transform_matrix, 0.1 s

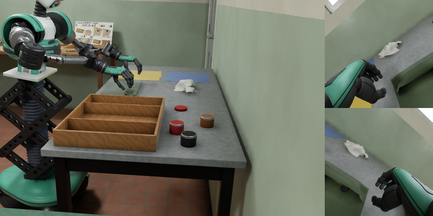R 547 -152 896, 43 6 -90, 90 1 43, 26, tips 15 26 124, 21 67 125, 4 68 125, -13 67 122, -28 70 109. L 546 145 898, 42 -6 -90, -91 0 -42, 26, tips 15 -26 124, 21 -68 126, 4 -67 125, -12 -68 122, -28 -70 109. Base. Camera 841 -1762 1325, -6 95 -32, 100 8 3
right matrix: -0.035 0.901 0.433 0.547 0.998 0.009 0.062 -0.152 0.052 0.434 -0.899 0.896; gripper: 0.026; thumb: 0.015 0.026 0.124; index: 0.021 0.067 0.125; middle: 0.004 0.068 0.125; ring: -0.013 0.067 0.122; little: -0.028 0.070 0.109
left matrix: -0.025 -0.906 0.424 0.546 -0.998 0.002 -0.056 0.145 0.050 -0.424 -0.904 0.898; gripper: 0.026; thumb: 0.015 -0.026 0.124; index: 0.021 -0.068 0.126; middle: 0.004 -0.067 0.125; ring: -0.012 -0.068 0.122; little: -0.028 -0.070 0.109
base: 0.000 0.000 0.000

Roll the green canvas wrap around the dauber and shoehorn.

right matrix: -0.035 0.902 0.431 0.547 0.998 0.010 0.060 -0.151 0.050 0.432 -0.900 0.897; index: 0.021 0.068 0.125; little: -0.028 0.069 0.109
left matrix: -0.025 -0.905 0.424 0.546 -0.998 0.001 -0.056 0.145 0.050 -0.425 -0.904 0.898; thumb: 0.015 -0.026 0.125; middle: 0.004 -0.068 0.125
